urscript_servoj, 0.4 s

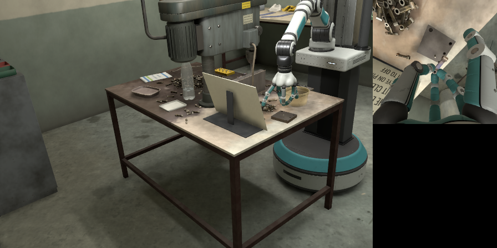R joints -18 49 67 0 64 -51, 701 211 97, 0 0 -100, 35 94 0, 6, tips 0 -12 146, 89 -29 145, 7 8 146, -6 9 146, -89 -29 145. Torso joints 541. Base. Camera 1956 1125 728, -54 -73 -42, -77 63 -9
servoj([-0.3160, 0.8542, 1.1641, 0.0012, 1.1225, -0.8983])
rq_move(245)
set_thumb([0.000, -0.012, 0.146])
set_index([0.089, -0.029, 0.145])
set_middle([0.007, 0.008, 0.146])
set_ring([-0.006, 0.009, 0.146])
set_little([-0.089, -0.029, 0.145])
set_torso([0.541])
set_base([0.000, 0.000, 0.0000])

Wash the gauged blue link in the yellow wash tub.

servoj([-0.3165, 0.8451, 1.1595, 0.0013, 1.1363, -0.8978])
rq_move(255)
set_thumb([0.000, -0.002, 0.140])
set_index([0.089, -0.028, 0.145])
set_middle([0.002, 0.001, 0.141])
set_ring([-0.002, 0.002, 0.141])
set_torso([0.513])
set_base([0.000, 0.000, -0.0001])
